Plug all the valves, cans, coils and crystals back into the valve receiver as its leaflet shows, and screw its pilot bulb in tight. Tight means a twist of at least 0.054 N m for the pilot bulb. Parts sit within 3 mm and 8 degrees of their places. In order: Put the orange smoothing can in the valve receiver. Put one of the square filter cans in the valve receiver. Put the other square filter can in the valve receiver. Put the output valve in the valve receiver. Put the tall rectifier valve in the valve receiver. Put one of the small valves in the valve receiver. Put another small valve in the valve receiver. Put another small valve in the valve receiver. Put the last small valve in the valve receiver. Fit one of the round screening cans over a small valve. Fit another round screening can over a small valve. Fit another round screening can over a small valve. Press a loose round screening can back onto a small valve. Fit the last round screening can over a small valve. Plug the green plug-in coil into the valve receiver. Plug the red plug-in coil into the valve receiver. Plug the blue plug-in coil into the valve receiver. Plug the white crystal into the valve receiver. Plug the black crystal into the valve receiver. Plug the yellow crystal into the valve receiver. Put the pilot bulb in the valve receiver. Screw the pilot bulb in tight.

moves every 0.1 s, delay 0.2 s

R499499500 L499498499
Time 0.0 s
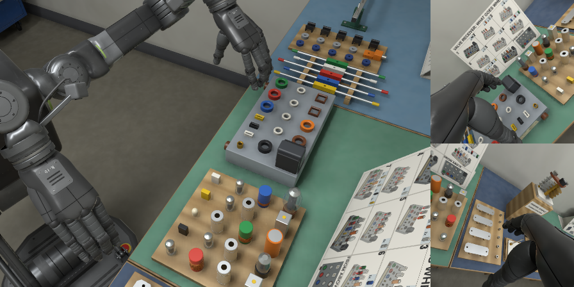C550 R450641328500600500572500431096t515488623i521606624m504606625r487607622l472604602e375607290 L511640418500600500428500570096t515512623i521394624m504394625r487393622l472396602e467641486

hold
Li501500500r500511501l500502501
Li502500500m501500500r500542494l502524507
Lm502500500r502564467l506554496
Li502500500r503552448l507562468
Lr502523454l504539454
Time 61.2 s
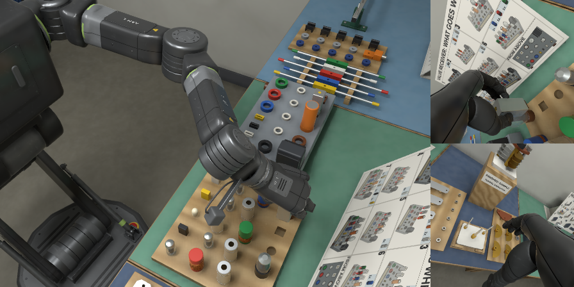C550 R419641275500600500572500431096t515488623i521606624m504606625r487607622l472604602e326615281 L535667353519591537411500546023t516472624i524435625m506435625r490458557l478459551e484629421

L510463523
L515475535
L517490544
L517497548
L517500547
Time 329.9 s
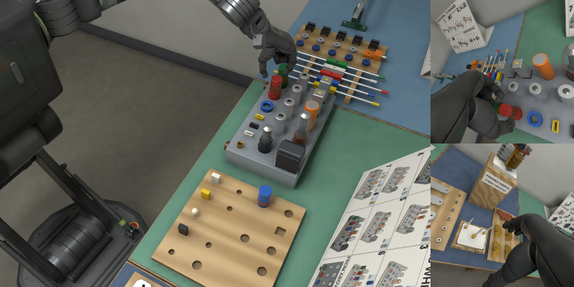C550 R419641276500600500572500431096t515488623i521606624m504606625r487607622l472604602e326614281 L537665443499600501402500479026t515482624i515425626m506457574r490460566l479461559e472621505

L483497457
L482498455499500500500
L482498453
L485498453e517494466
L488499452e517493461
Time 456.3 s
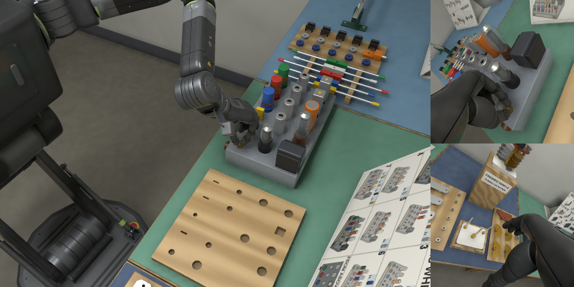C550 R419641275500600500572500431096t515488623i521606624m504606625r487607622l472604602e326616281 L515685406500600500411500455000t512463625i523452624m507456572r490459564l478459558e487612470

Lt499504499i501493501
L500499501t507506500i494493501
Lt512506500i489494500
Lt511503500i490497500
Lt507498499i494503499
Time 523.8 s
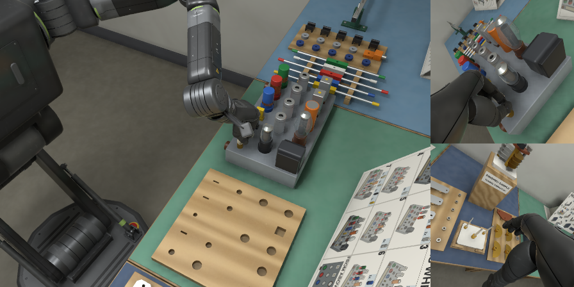C550 R419641276500600500572500431096t515488623i521606624m504606625r487607622l472604602e326615281 L517685407501600500425501434000t523454621i517448625m506455564r490457557l478459552e488612464

Ll500501503
Lt493514502m500500502r500500502l500500502
Lt495508500l500501503
Lt499502500r500500502l500500502
Lt501499500m500500502r500500502
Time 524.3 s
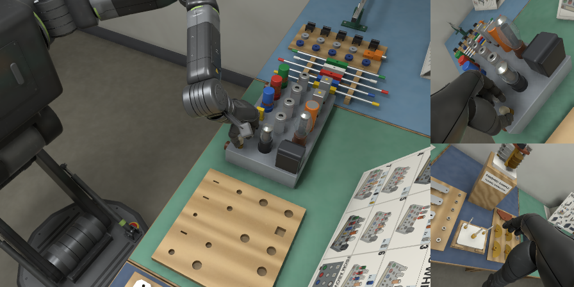C550 R419641276500600500572500431096t515488623i521606624m504606625r487607622l472604602e326615281 L516685407501600500425501434015t514475624i515434625m506456572r490460564l479461558e488612464

Lt501497500m500500502
hold
hold
L496499500500504500500
L494500500500508501500
L494500501500510501500
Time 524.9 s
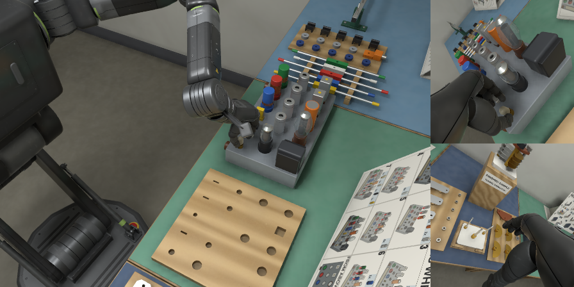C550 R419641276500600500572500431096t515488623i521606624m504606625r487607622l472604602e326615281 L516685407501600500424501435013t515473624i515433625m506457574r490460566l479461559e488612465

L496500501500510501500
L497499501499511500500
L497499500499511500500
L497499500500510500500
L498499501500508500500
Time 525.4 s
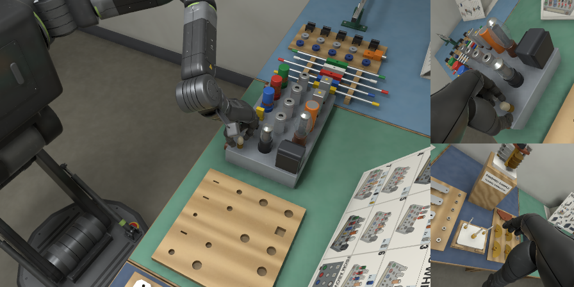C550 R419641276500600500572500431096t515488623i521606624m504606625r487607622l472604602e326615281 L514686407500600500414500449013t515473624i515433625m506457574r490460566l479461559e487612469

L499499501
hold
hold
L503499501
L505498501
hold
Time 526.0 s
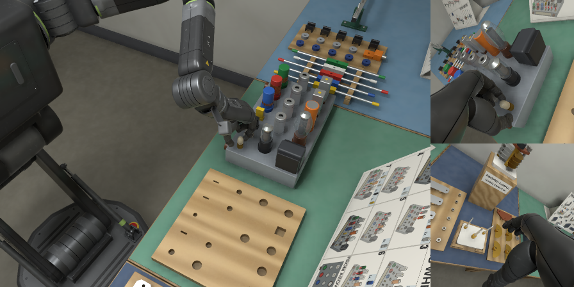C550 R419641276500600500572500431096t515488623i521606624m504606625r487607622l472604602e326615281 L514685407500600500410500456013t515473624i515433625m506457574r490460566l479461559e487612471

L501499501
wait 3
Lt500496500i500505500
hold
Lt500496500i500505500
Lt500496500i501505500
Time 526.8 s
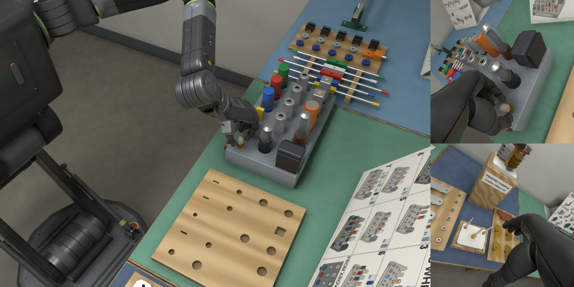C550 R419641276500600500572500431096t515488623i521606624m504606625r487607622l472604602e326615281 L515685407500600500410500455011t515471624i515435626m506457574r490460566l479461559e487612471

Li501505500
Lt500496500i501505500
Lt500498500i500501499
Lt500497499i500505498
Lt501492498i501509497m500500497r500500498l500500498
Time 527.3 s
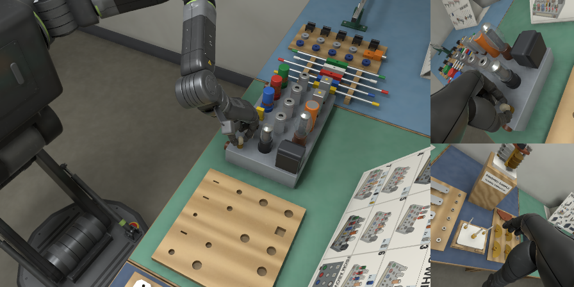C550 R419641276500600500572500431096t515488623i521606624m504606625r487607622l472604602e326615281 L515685407500600500410500455004t515467624i516441625m506456574r490460566l479461559e487612471

Lt501491497i502511497r500500497l501500497
Lt501491497i502511497m500500497
Lm500500497r500500497l501499497
Lm500500497r500500497
Lm500500497l500500498
Lm500500497r500500497l500500498
hold
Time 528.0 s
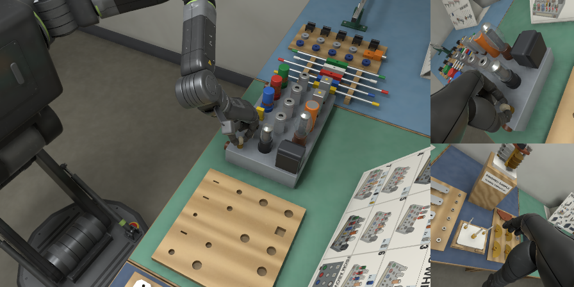C550 R419641276500600500572500431096t515488623i521606624m504606625r487607622l472604602e326615281 L515685407500600500410500455003t515466624i516442626m506456568r490460560l479460554e487612471

Lm500500497r500499497l500499498
hold
Lm500500497l500499498
hold
Lm500499498r499499499l500499499
hold
hold
Lr500499499
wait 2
Lt501495498i501505498m500500501r500501501l500500501
Lt500504500i500496500m500500502r500501502l500501502
Lt500505500i500495500m500500503r500501503
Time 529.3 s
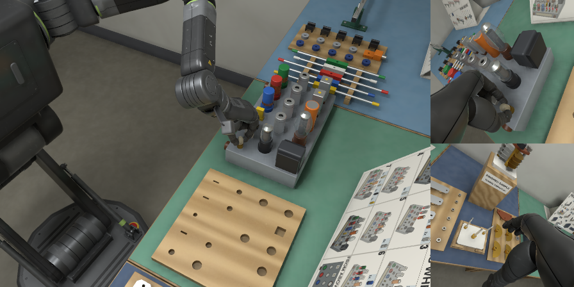C550 R419641276500600500572500431096t515488623i521606624m504606625r487607622l472604602e326615281 L515685407500600500410500455003t515466624i516441626m507455563r490458556l478458551e487612471

Lm500500503l501501502
Lt501502500i499498500r500500502l501500502
Lm500500502r500500502
Lt501499500i499501500
Lt501495499i500506499m500500502l500500501
Lt501489498i502512498r500500501
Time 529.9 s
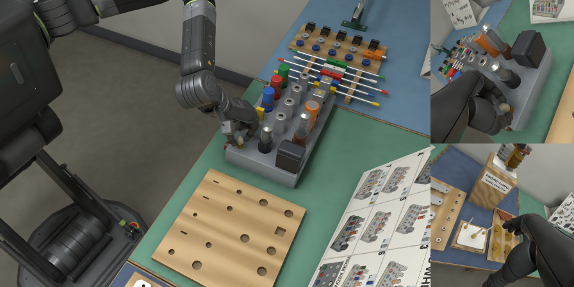C550 R419641276500600500572500431096t515488623i521606624m504606625r487607622l472604602e326615281 L515685407500600500410500456010t516471624i515437626m507455567r490459560l479459554e487612471

Lt501486497i502515497
Lt498488498i502513497
Lt497489497r500500501l500500501
Lt497488497i503513496
Lm500500501
Lt497487496i504513495
